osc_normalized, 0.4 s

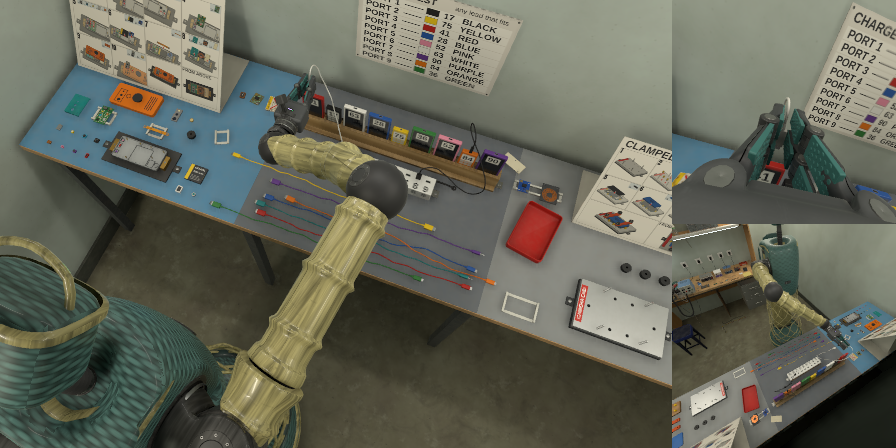R 931 154 1047, 98 16 -6, 17 -99 4, 12. Base. Camera 183 -372 2242, 33 19 -93, 51 -86 0

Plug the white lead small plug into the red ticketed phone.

[0.084, 0.048, -0.141, 0.071, -0.057, -0.005, 1.00, 0.000, 0.000, 0.000]
